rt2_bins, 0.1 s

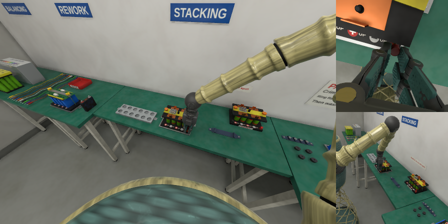R 584 -39 62, 0 0 -100, -19 -98 0, 15. Camera 131 13 643, 70 12 -70, 17 -99 0

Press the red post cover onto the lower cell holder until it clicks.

0 128 128 125 128 128 128 255
